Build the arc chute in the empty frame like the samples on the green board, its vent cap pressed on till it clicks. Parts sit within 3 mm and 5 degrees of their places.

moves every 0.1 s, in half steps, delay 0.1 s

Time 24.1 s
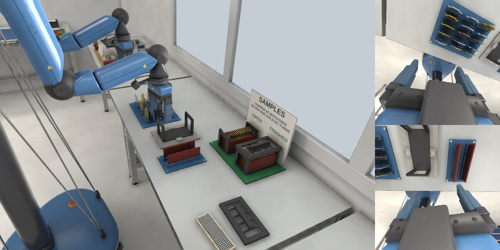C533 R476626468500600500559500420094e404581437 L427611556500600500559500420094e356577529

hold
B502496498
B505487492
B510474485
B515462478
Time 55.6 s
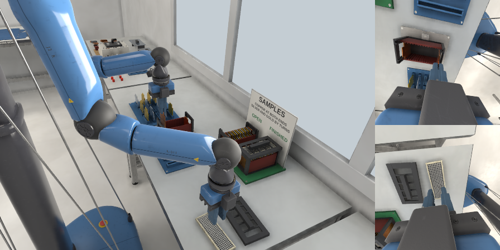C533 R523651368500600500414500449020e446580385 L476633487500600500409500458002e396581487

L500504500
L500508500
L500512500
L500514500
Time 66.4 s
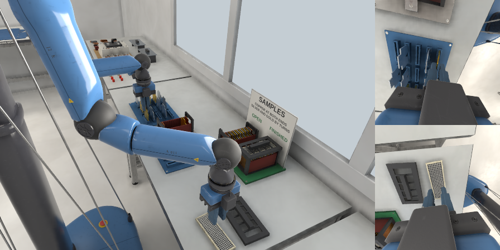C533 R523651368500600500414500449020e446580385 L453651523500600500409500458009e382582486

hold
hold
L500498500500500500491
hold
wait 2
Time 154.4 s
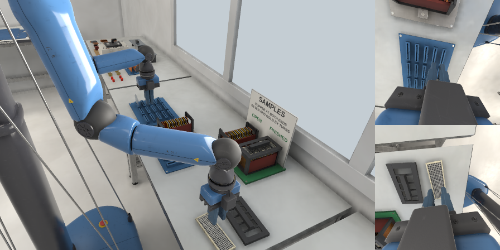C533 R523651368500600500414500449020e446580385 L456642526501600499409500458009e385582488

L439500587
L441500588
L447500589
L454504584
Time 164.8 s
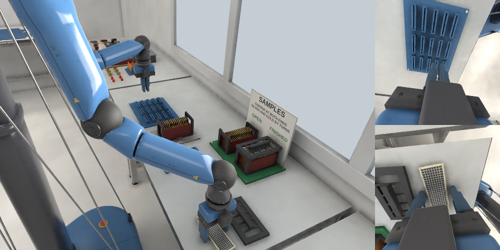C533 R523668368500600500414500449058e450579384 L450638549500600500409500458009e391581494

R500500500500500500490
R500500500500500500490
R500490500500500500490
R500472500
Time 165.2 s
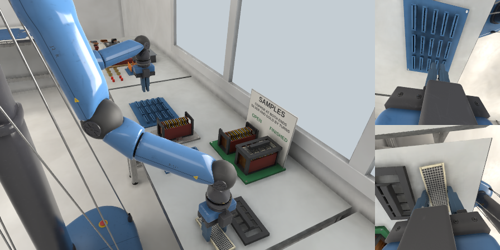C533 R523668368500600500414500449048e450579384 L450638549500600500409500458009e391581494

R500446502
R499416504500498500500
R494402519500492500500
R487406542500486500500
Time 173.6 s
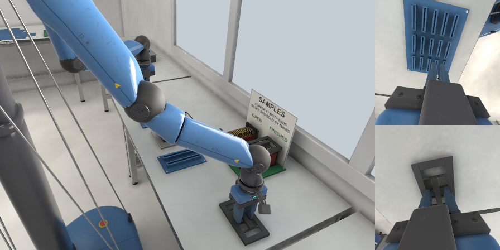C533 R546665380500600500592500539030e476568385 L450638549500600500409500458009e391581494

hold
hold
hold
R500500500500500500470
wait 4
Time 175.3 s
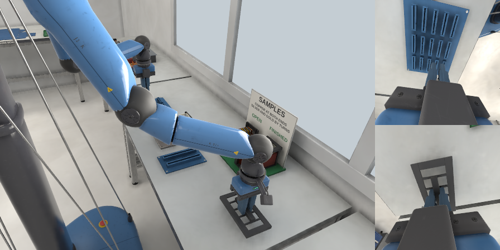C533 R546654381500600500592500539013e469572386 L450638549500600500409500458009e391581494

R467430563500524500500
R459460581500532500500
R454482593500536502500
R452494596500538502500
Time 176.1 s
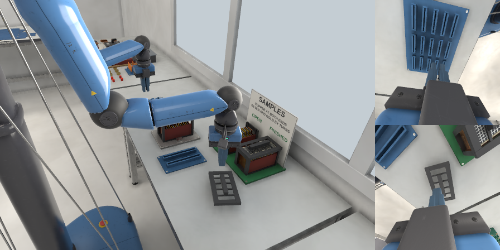C533 R529638414501600500600499494000e451579395 L450638549500600500409500458009e391581494

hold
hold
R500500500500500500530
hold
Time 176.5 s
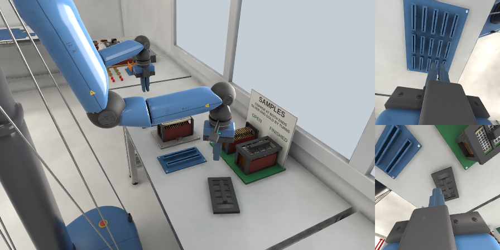C533 R527638419501600500599499489000e450579395 L450638549500600500409500458009e391581494

hold
hold
hold
hold
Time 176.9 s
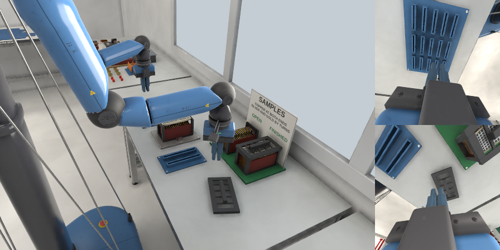C533 R527638419501600500599499488013e450579395 L450638549500600500409500458009e391581494

hold
hold
R500500498
R504506489500496500500
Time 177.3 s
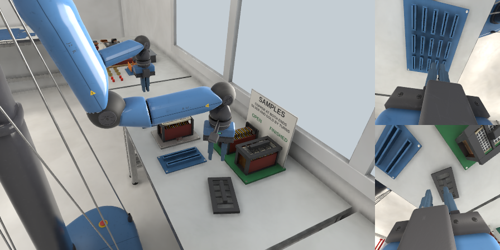C533 R527638419501600500599499488030e450579395 L450638549500600500409500458009e391581494

R511516478500492500500
R521530459500486500500
R530540443500480500500
R527546448500482500500
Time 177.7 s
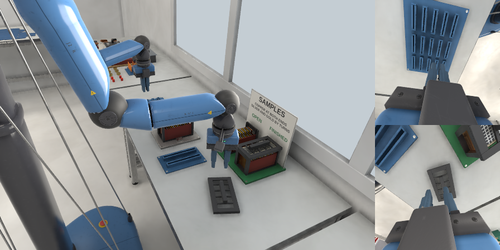C533 R530643412500600500600500497030e452579395 L450638549500600500409500458009e391581494

R518550463500486500500
R508552481
R501552494
R498550500
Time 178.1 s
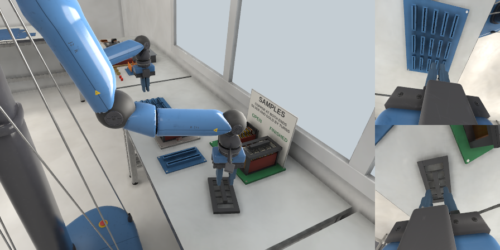C533 R534654405500600500600500505030e456577393 L450638549500600500409500458009e391581494

R500546500
R502538500
R500530500
R498516500
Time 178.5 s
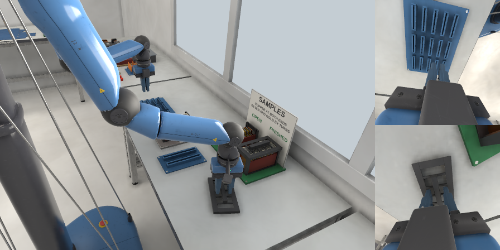C533 R534664405500600500600500505030e460576394 L450638549500600500409500458009e391581494

hold
hold
hold
R500500500500500500470
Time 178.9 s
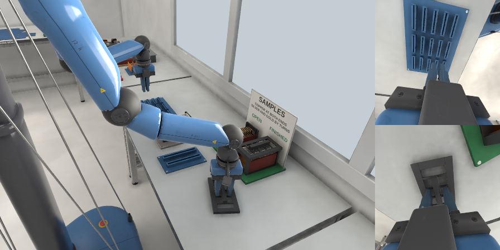C533 R533665405500600500600500505030e460576394 L450638549500600500409500458009e391581494

hold
hold
hold
hold
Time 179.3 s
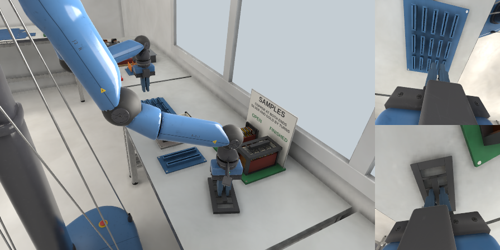C533 R533665405500600500600500505013e460576394 L450638549500600500409500458009e391581494

hold
R500498500
R500486500
R502468500
R500440502
R495414505500502500500
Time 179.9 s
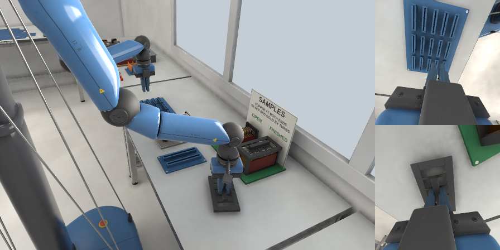C533 R534662405500600500600500505013e459576393 L450638549500600500409500458009e391581494

R487406522500508500500
R479412541500516502500
R469434563500524502500
R459462581500530502500
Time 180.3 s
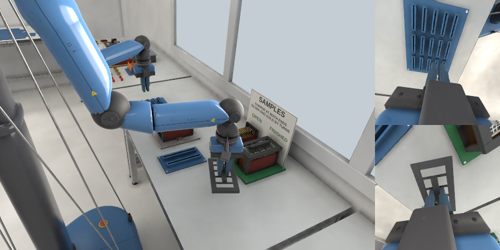C533 R531641411501600500600499496013e452579395 L450638549500600500409500458009e391581494

R453484590502534500500
R452496592502536500500
R452500592502536502500
R452498592500536500500
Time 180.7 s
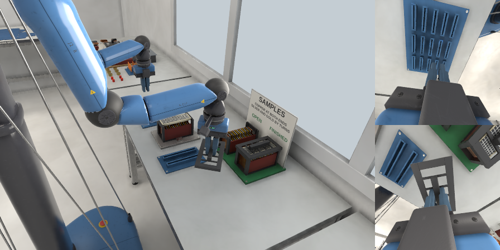C533 R522638428500600500597500474013e448579397 L450638549500600500409500458009e391581494

R452500592500536500500
R452500592502536500500
R454498593502536500500
R454500593502536500500
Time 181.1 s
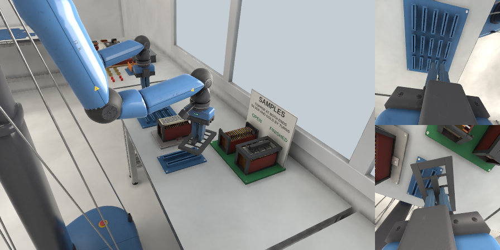C533 R510638451500600500584499446013e446579404 L450638549500600500409500458009e391581494

R455500591502536500500
R453498590500536500500
R452498592500536500500
R454498593502536500500
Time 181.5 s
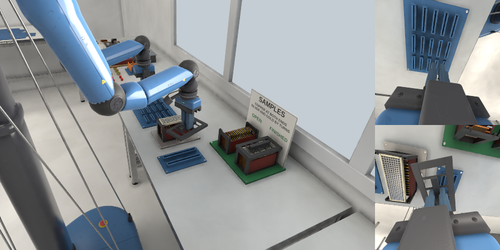C533 R501638469501600499569499428013e447577410 L450638549500600500409500458009e391581494

R456498587502534500500
R459500581502532500500
R469506561502524502500
R483512533500514502500
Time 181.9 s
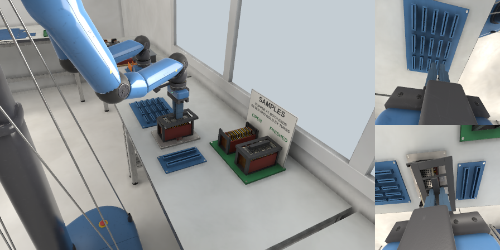C533 R491638490500600500546500411013e449573423 L450638549500600500409500458009e391581494

R493512513500506500500
hold
hold
hold
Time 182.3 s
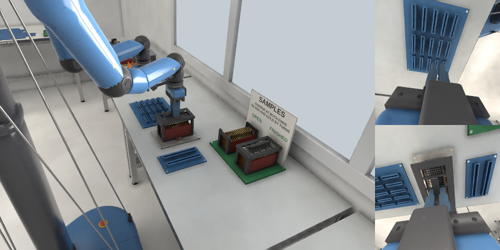C533 R489640493500600500542500409013e449572425 L450638549500600500409500458009e391581494

hold
R500508500
R500518500
R500524498
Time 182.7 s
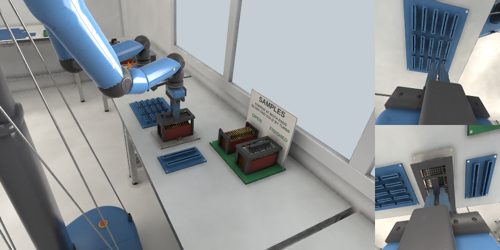C533 R489641493500600500542500409013e449572425 L450638549500600500409500458009e391581494

R500522498
R500520498
R500520498
hold
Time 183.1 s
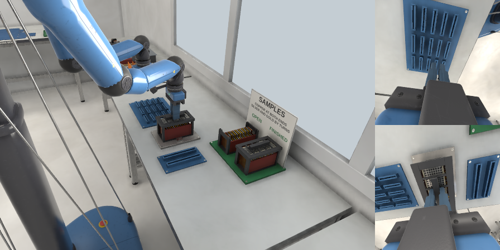C533 R489643493500600500542500409013e450571426 L449638549500600500409501458009e391581494

hold
hold
hold
R502504500
R500506498
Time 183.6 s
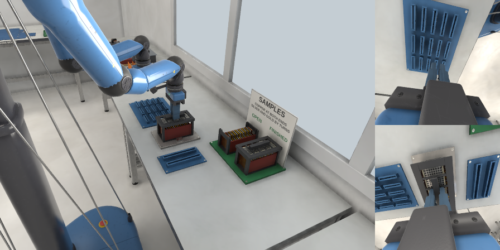C533 R489643493500600500542500409013e449571425 L449638549500600500409500458009e391581494

hold
hold
hold
R500502498
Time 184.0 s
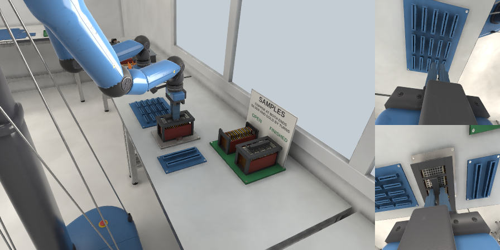C533 R489643493500600500542500409013e449572425 L450638549500600500409500458009e391581494

R500498498
R500496498
hold
hold
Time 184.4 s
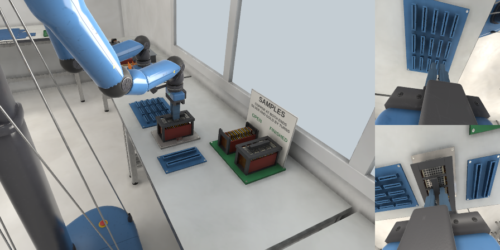C533 R489643493500600500542500409013e449572425 L450638549500600500409500458009e391581494

R500496498500500500521
hold
hold
hold
hold
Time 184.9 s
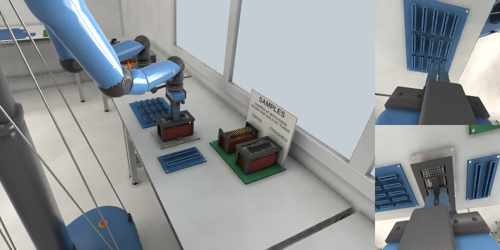C533 R489643493500600500542500409013e449572425 L450638549500600500409500458009e391581494

hold
hold
R500488502
R500474500
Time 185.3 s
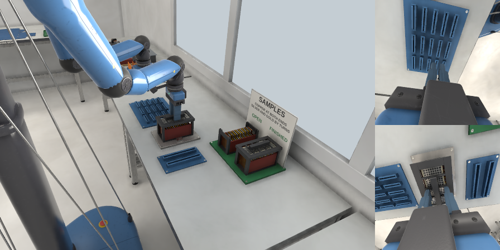C533 R490643492500600500542500409034e449572424 L450638549500600500409500458009e391581494

R499456496
R501444486
R504448460
R506460434
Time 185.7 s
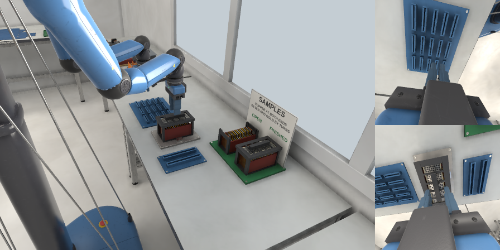C533 R490632490500600500542500409034e447574420 L450638549500600500409500458009e391581494

R504472423
R505476426
R504484442
R503492464
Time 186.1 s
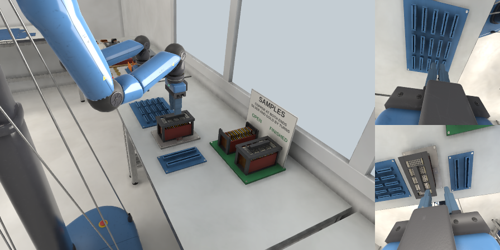C533 R491626476500600500542500409034e444578412 L450638549500600500409500458009e391581494

R501496484
hold
hold
hold
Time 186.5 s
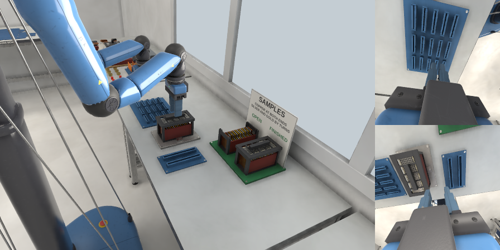C533 R491625471500600500542500409034e443579408 L450638549500600500409500458009e391581494

hold
hold
hold
hold
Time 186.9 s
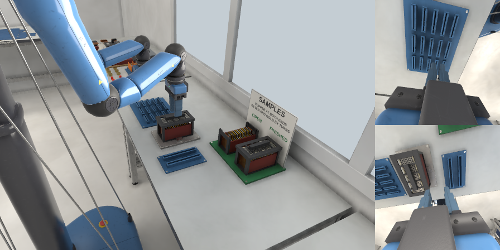C533 R491625471500600500542500409034e443579409 L450638549500600500409500458009e391581494

hold
R500500500
hold
hold
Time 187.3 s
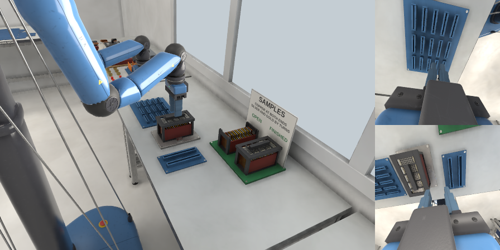C533 R491625471500600500542500409034e443579409 L450638549500600500409500458009e391581494

hold
hold
hold
hold
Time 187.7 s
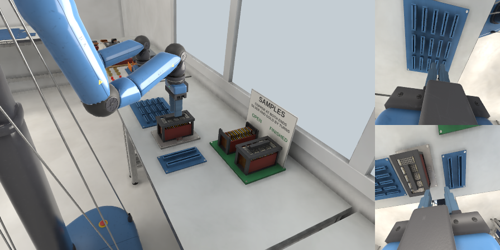C533 R491625471500600500542500409034e443579409 L450638549500600500409500458009e391581494

done
